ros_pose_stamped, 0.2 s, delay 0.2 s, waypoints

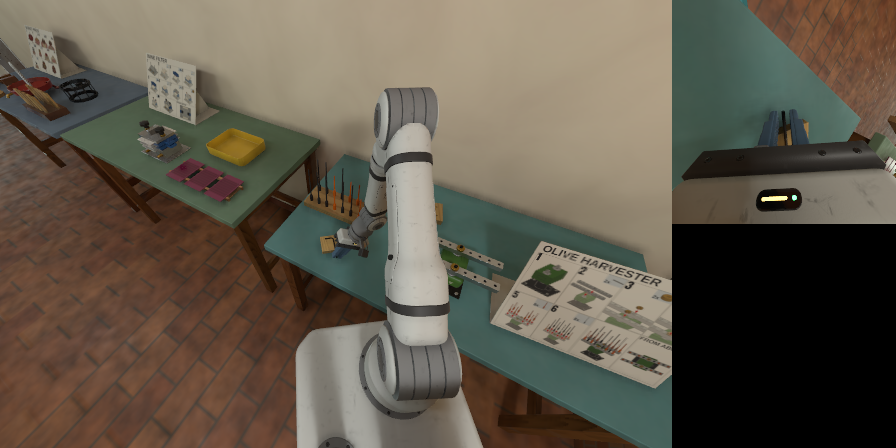R 464 79 29, -3 50 -87, -5 87 50, 16. Base. Camera -1 141 808, 61 -7 -79, -12 -99 0
pose: {position: {x: 0.4643, y: 0.0787, z: 0.0290}, orientation: {x: 0.026, y: -0.966, z: -0.257, w: 0.007}}
gripper: {position: 0.0155}
base: {forward: 0.0000, left: 0.0000, turn_left: 0.000}

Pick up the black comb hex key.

pose: {position: {x: 0.4643, y: 0.0820, z: 0.0235}, orientation: {x: 0.026, y: -0.966, z: -0.257, w: 0.007}}
base: {forward: -0.0013, left: 0.0000, turn_left: 0.000}
